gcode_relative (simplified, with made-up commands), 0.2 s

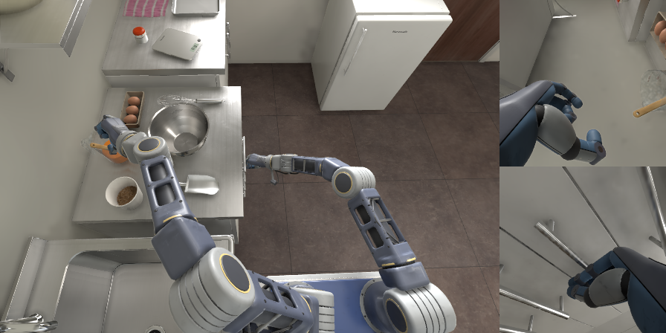R 787 261 5, 15 40 -90, 32 85 43, 0, tips 12 33 104, 18 40 105, 4 38 104, -10 42 102. L 646 658 494, 5 77 -63, -86 -29 -42, 25, tips 13 -13 91, 14 -65 92, 5 -36 62, -8 -34 55. Camera 264 295 1086, 43 -3 -90, -4 -100 2

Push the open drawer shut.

T1 G91 G1 X-0.4 Y-1.0 Z-0.1
T1 M100 (index) -0.7 1.1 0.0
T2 G91 G1 X-0.1 Y0.0 Z0.0
